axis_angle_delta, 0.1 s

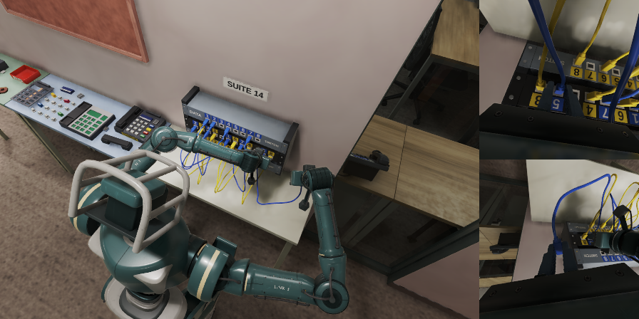R 445 -346 1108, 49 20 -85, -39 92 0, 14. L 565 -156 976, 71 -1 -70, 1 100 0, 22. Base. Camera -128 -345 1929, 54 23 -81, 44 -90 4

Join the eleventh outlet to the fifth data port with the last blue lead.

right position: 0.0 0.0 0.0; gripper: 0.0
left position: -1.7 0.0 2.1; rotation: -0.63 0.22 -0.75 0.1
base: 0.0 0.0 0.0
